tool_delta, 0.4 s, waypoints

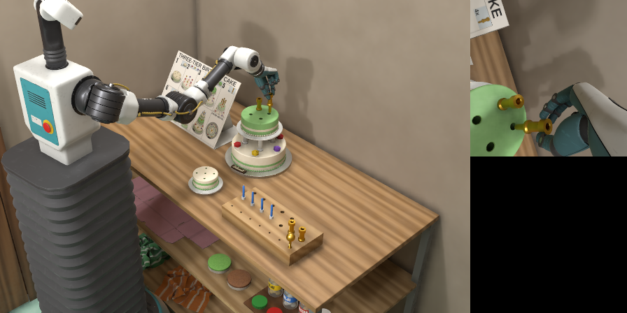R 135 1141 2078, 36 93 -12, 32 0 95, 18, tips 15 29 125, 24 62 126, 7 63 126, -10 41 61, -22 41 54. Base. Camera 1443, 0 57 82, 100 0 0

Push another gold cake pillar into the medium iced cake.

R502500502500503499484t500505499i500498499m500497499r500500499l500500500 B500500500
